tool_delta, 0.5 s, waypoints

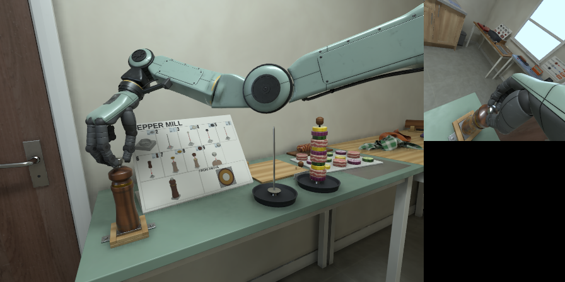R -235 121 485, 0 100 -1, -60 0 -80, 17, tips 20 37 149, 31 73 150, 8 74 149, -13 50 72. Base. Camera 325, -1 19 98, 100 6 0

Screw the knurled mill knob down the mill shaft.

R500500502500500516485t501505499i500497499m500498499r500500501
